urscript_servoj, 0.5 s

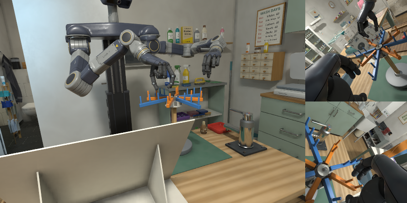R joints 1 57 -49 88 31 -80 11, 537 94 299, 19 1 -98, 69 71 14, 40, tips 15 19 124, 24 74 125, 6 75 125, -10 40 66, -21 40 59. L joints 94 84 -86 88 135 -65 -67, 444 377 321, 22 -27 -94, -60 72 -35, 40, tips 15 -19 125, 24 -74 125, 6 -74 125, -10 -40 66, -21 -39 59. Torso joints 711. Base. Camera 1178 -178 402, -92 32 -23, 34 94 -5
servoj([0.0096, 1.0034, -0.8477, 1.5381, 0.5377, -1.3950, 0.1931]) # right
rq_move(148) # right
set_thumb([0.015, 0.019, 0.124]) # right
set_index([0.024, 0.074, 0.125]) # right
set_middle([0.006, 0.075, 0.125]) # right
set_ring([-0.010, 0.040, 0.066]) # right
set_little([-0.021, 0.040, 0.059]) # right
servoj([1.6408, 1.4625, -1.4940, 1.5335, 2.3497, -1.1379, -1.1672]) # left
rq_move(150) # left
set_thumb([0.015, -0.019, 0.125]) # left
set_index([0.024, -0.074, 0.125]) # left
set_middle([0.006, -0.074, 0.125]) # left
set_ring([-0.010, -0.040, 0.066]) # left
set_little([-0.021, -0.039, 0.059]) # left
set_torso([0.711])
set_base([0.000, 0.000, 0.0000])

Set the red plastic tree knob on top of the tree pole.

servoj([0.3784, 0.7037, -0.8504, 1.9304, 0.4822, -1.3905, 0.0804]) # right
set_thumb([0.015, 0.020, 0.124]) # right
set_middle([0.006, 0.074, 0.125]) # right
servoj([1.6397, 1.4632, -1.4929, 1.5299, 2.3509, -1.1403, -1.1682]) # left
set_middle([0.006, -0.074, 0.126]) # left
set_base([0.000, 0.000, 0.0004])
